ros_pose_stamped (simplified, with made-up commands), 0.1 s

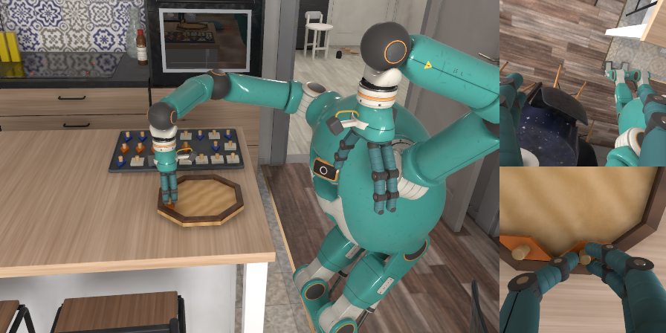R 597 -53 45, -1 6 -100, 6 100 6, 7, tips 0 -13 146, 12 10 147, -12 11 147. L 336 425 321, 0 0 -100, 0 -100 0, 126, tips 0 75 145, 12 -74 147, -12 -74 147. Base. Camera 752 968 702, -31 -82 -48, -94 34 3
right_pose: {position: {x: 0.5972, y: -0.0532, z: 0.0447}, orientation: {x: -0.028, y: -0.999, z: -0.029, w: 0.005}}
right_gripper: {position: 0.0070}
right_thumb: {thumb_x: 0.0000, thumb_y: -0.0132, thumb_z: 0.1460}
right_index: {index_x: 0.0115, index_y: 0.0104, index_z: 0.1472}
right_middle: {middle_x: -0.0115, middle_y: 0.0112, middle_z: 0.1471}
left_pose: {position: {x: 0.3359, y: 0.4250, z: 0.3210}, orientation: {x: 1.000, y: 0.000, z: 0.000, w: 0.000}}
left_gripper: {position: 0.1261}
left_thumb: {thumb_x: 0.0000, thumb_y: 0.0751, thumb_z: 0.1454}
left_index: {index_x: 0.0115, index_y: -0.0740, index_z: 0.1465}
left_middle: {middle_x: -0.0115, middle_y: -0.0741, middle_z: 0.1465}
base: {forward: 0.0000, left: 0.0000, turn_left: 0.000}

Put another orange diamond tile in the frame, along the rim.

right_pose: {position: {x: 0.5967, y: -0.0541, z: 0.0567}, orientation: {x: -0.028, y: -0.999, z: -0.029, w: 0.005}}
right_gripper: {position: 0.0193}
right_thumb: {thumb_x: 0.0000, thumb_y: -0.0202, thumb_z: 0.1460}
right_index: {index_x: 0.0115, index_y: 0.0194, index_z: 0.1472}
right_middle: {middle_x: -0.0115, middle_y: 0.0192, middle_z: 0.1471}
left_pose: {position: {x: 0.3359, y: 0.4250, z: 0.3211}, orientation: {x: 1.000, y: 0.000, z: 0.000, w: 0.000}}
base: {forward: -0.0001, left: -0.0002, turn_left: 0.000}
